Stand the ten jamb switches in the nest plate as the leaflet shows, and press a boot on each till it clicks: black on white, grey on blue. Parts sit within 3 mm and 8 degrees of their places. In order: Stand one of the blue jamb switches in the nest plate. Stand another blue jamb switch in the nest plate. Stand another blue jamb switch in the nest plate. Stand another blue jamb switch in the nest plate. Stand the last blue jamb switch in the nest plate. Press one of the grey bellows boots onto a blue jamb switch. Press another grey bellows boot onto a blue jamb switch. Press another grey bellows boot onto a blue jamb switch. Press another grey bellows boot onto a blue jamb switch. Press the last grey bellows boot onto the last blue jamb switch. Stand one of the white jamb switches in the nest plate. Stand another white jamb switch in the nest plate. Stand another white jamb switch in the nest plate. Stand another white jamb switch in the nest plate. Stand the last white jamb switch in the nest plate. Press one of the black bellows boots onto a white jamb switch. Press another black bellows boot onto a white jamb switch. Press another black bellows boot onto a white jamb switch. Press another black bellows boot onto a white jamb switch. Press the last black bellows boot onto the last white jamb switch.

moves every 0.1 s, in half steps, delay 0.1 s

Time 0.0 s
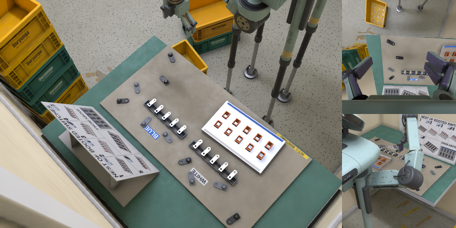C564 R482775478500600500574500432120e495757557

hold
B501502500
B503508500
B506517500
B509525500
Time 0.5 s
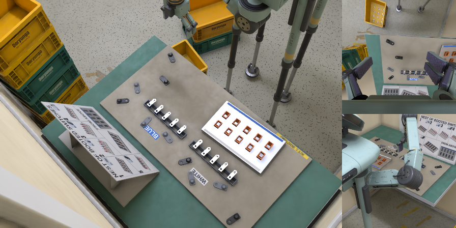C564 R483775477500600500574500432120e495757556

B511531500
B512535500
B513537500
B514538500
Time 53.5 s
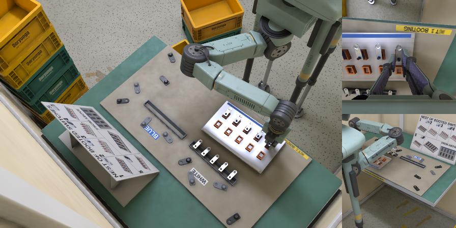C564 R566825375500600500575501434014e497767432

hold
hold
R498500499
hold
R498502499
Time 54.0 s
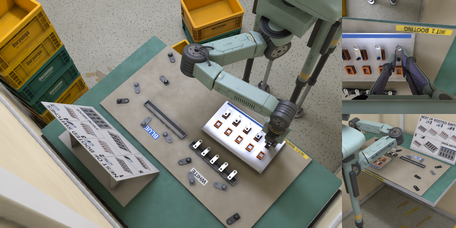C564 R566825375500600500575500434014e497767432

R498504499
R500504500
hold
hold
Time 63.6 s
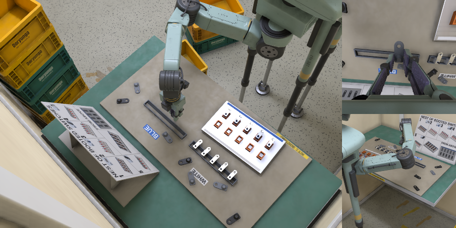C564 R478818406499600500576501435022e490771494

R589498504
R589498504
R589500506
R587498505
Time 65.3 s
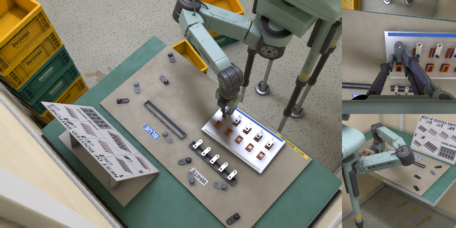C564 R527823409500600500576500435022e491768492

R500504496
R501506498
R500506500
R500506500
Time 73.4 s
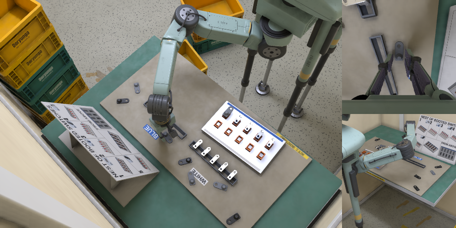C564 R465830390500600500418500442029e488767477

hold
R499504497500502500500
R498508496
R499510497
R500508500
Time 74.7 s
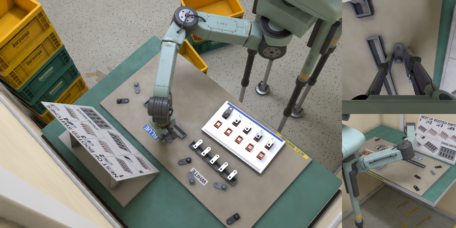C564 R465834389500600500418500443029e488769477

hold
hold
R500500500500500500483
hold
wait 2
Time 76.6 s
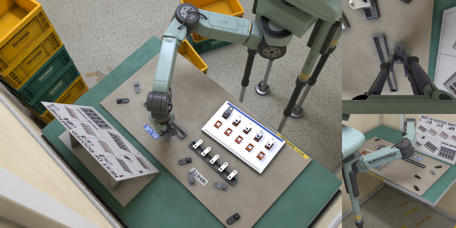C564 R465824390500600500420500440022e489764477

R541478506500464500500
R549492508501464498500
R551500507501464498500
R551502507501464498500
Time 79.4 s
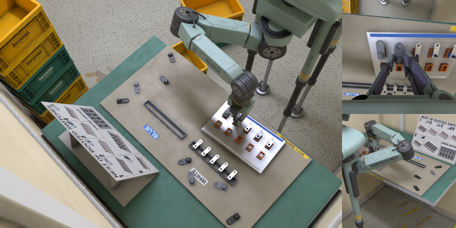C564 R537821401499600500576501435022e488768476

hold
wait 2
R500500500
R500502500500502500500
R501504498
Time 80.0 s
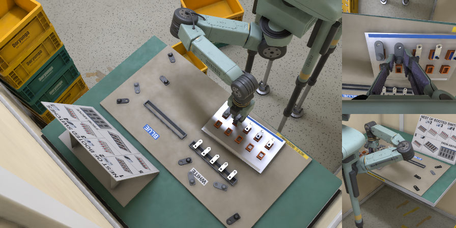C564 R537823401500600500576501435022e488769476

R501506498
R500506500
R500504500
R500504500
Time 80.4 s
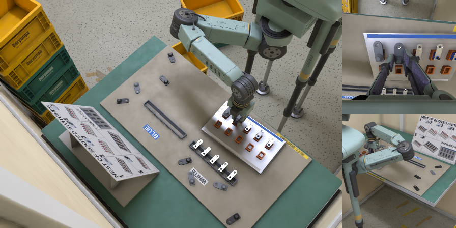C564 R537824401499600501576501434022e488770475

R500506500
hold
hold
hold
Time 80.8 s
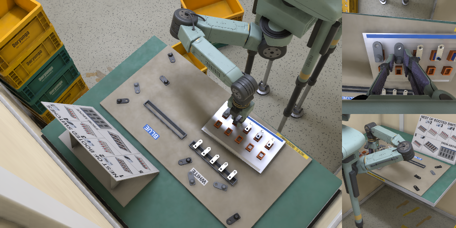C564 R537825401500600500576501434022e487770475

hold
R498502499
R498504499
R500506500
hold
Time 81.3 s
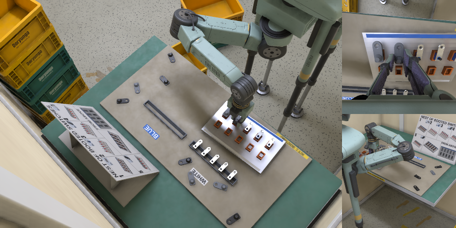C564 R537825401500600500576501434022e487770475

R502504501
R502506501
R502508501
R500510500
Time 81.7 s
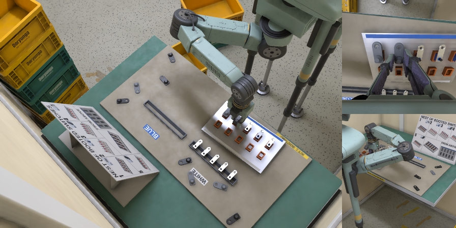C564 R537826401499600500576501434022e487770475

R500512500
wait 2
R500508500
R500502500
R500498500
R500496500
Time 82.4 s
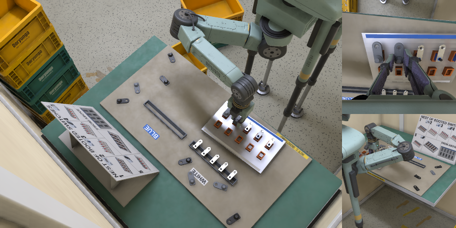C564 R537826401499600500576501435022e487770475

R500494500
R500494500
R500496500
hold
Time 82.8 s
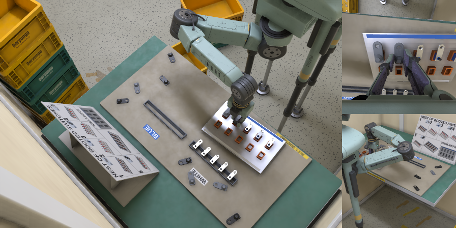C564 R537825401500600500576501434022e487770476

hold
hold
R500504500
R500508500
R501508498
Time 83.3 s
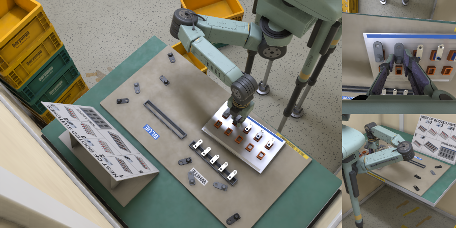C564 R537825401500600500576501434022e487770476

R499506497
hold
hold
R500504500498500499514
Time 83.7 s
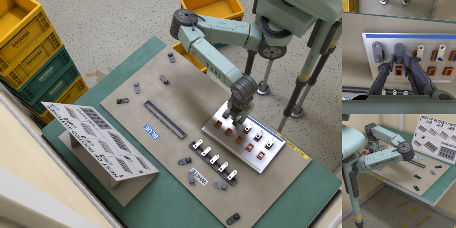C564 R537826401499600501576501434022e487771475

R500504500498500499509
hold
R500500500
hold
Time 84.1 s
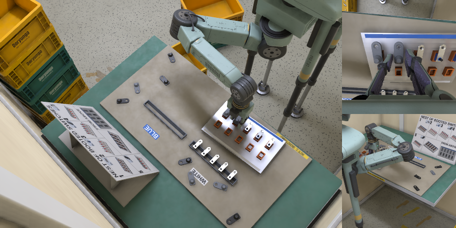C564 R537826401500600500576500435031e487771476

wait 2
R500488500
R500476500
R491468504500506500500
R479464508500512500500e508478526
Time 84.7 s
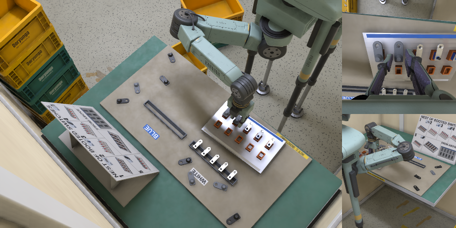C564 R537824401500600500576500434031e487770476

R460476520500524500500
R446490528500534500500
R437500532500538500500
R435502531500538500500
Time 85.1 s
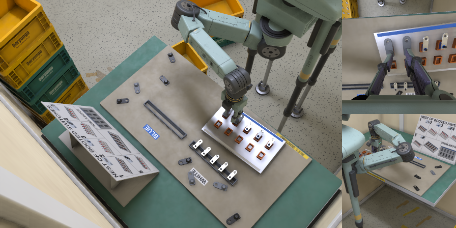C564 R530819404500600500564500423031e489768485

R438502531502538501500
R439500529502536501500
R436498525500536500500
R434500526500538500500
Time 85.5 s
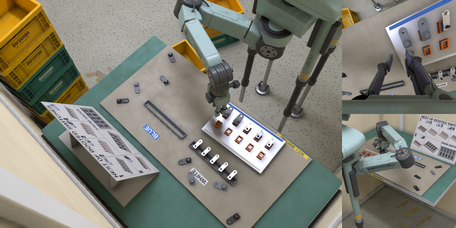C564 R516819411500600500540500408031e492769497

R434500529502540501500
R436500530502538501500
R438498531499536502500
R435500531499538502500
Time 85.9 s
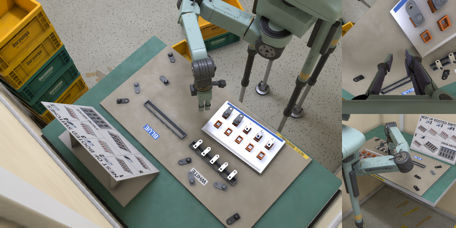C564 R502819417500600501513500401031e495769506

R435500531500538500500
R436500530502538501500e515490523
R436500530502536501500e514488520
R433498530499538502500
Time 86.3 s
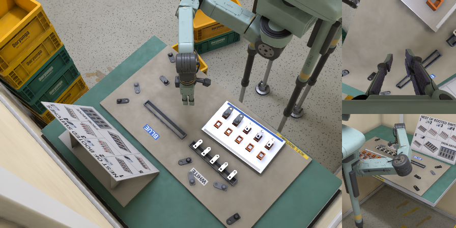C564 R488819424501600500485500401031e499769513

R435498531499538502500
R437500532502538501500
R438500531502536501500
R437500528500536500500
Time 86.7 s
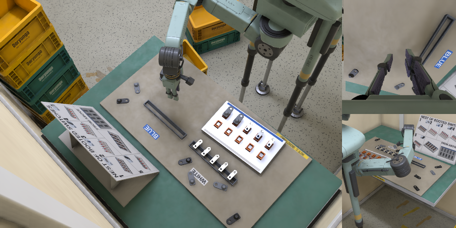C564 R474819431500600500457500410031e501768516

R436500530499538502500
R438502531501538503500
R438502531502538501500
R436502530500538500500
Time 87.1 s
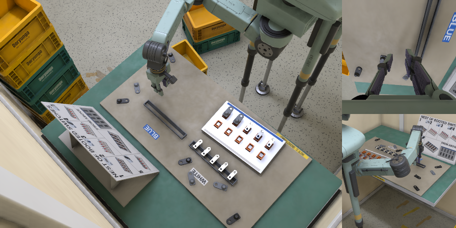C564 R460819437500600500434500425031e502768517

R433500530499536502500
R433498530499538502500
R436496530502538501500
R440500527502536501500
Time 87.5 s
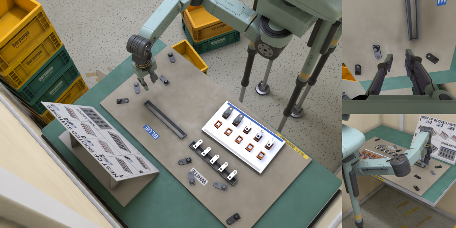C564 R446819444501600500416500447031e501768515

R444512527501536503500
R450528526499536502500
R469542517499530502500
R487552506502522501500
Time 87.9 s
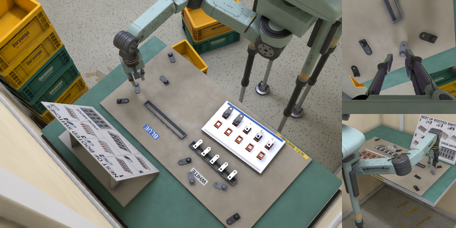C564 R434821450501600500404501471031e499769512

R497544501502512501500
R498530499
R498514499499500502500
R500504500
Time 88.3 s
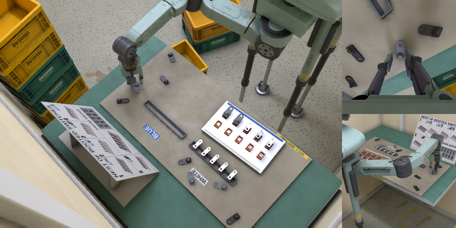C564 R433830450501600500402501481031e497773513

hold
hold
R497504501500502500500
R496506500
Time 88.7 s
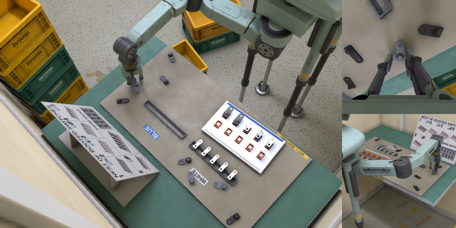C564 R433831450500600500402500481031e498773513

R496508500500502500500
R498508499
R500508500
R500508500
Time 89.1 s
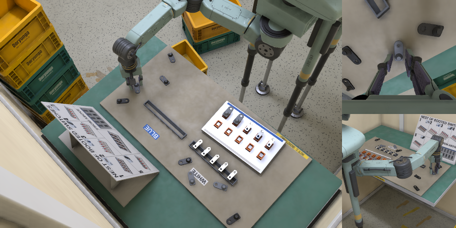C564 R432832450500600500402500483031e497774513

R500508500
R500506500
R500504500
hold
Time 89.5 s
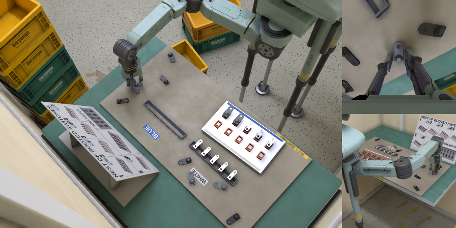C564 R432834450500600500402500483031e497775513

hold
R500500500500500500481
hold
hold
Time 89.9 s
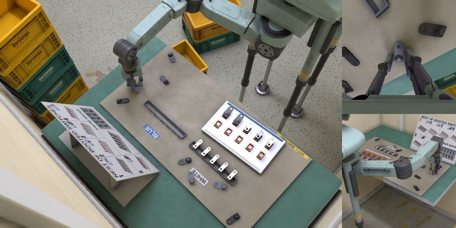C564 R432834450500600500402500483028e497775513

hold
hold
hold
hold
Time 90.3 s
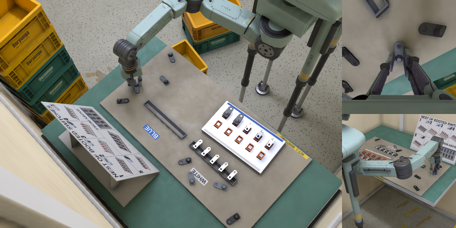C564 R432834450500600500402500483023e497775513

hold
hold
hold
R498490499
R498478499
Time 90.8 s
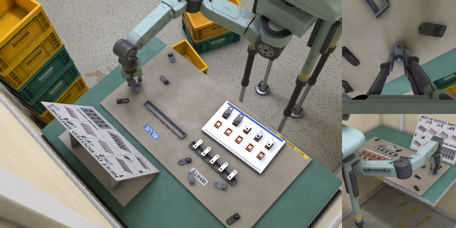C564 R432834450500600500402500483022e497775513

R500462500
R502450501500498500500
R511444497500486500500
R525446489500472500500
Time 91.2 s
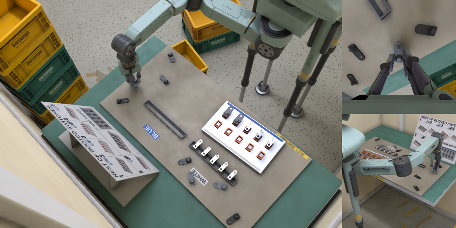C564 R432825450500600500402500481022e498771512

R543464479501464498500
R558486469501464498500
R565498464500464500500
R567496465500464500500
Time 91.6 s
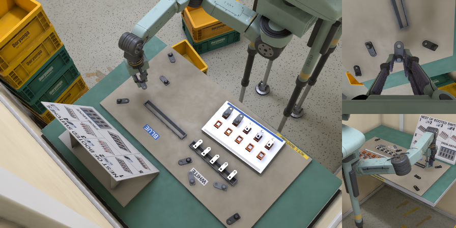C564 R442819445500600500410500456022e500768513

R566496467499464497500
R566500467499464497500
R569502466501464498500
R570500465500464500500
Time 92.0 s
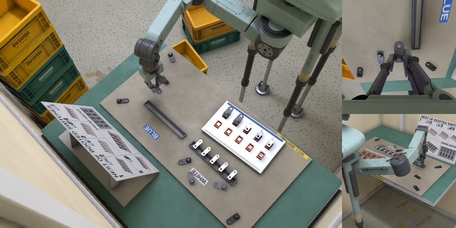C564 R456818438500600500425500434022e501767516

R568498464498462499500
R566500467499464497500
R566502467501464498500
R567500465501464498500
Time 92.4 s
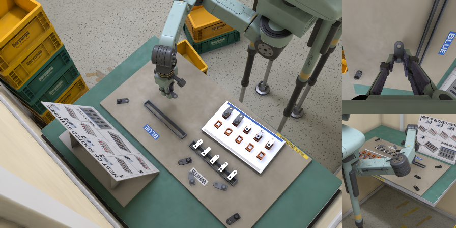C564 R471818430500600500446500416022e501767515

R567500465501464498500
R567500465498464499500
R566500463498462499500
R564498463501462498500
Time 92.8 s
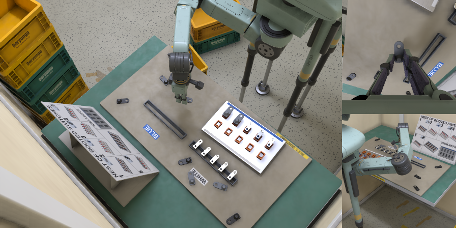C564 R485818423499600500470500405022e499768512

R565498464501462498500e486494469
R567500465500464500500
R567500465498464499500
R567498465498464499500
